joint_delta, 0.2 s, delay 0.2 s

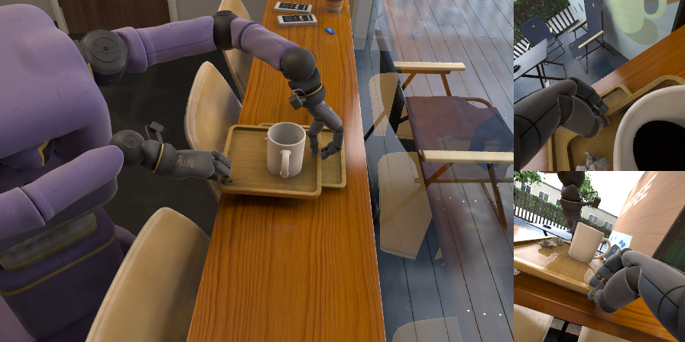R joints 96 -22 -90 78 -157 51 -94, 477 332 57, 10 52 -85, 75 53 41, 3, tips 18 26 105, 26 45 106, 7 45 106. L joints 64 87 -40 97 73 -74 60, 549 558 56, -1 -28 -96, -69 -69 20, 3, tips 17 -32 105, 26 -50 107, 7 -50 107. Torso joints 132. Camera 1066 -39 703, -58 46 -67, 63 78 0

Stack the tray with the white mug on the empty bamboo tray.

R473489480487461495525497t505533483i500477483m500488494 L469518481507508548509497t504469483i500524484m500515492
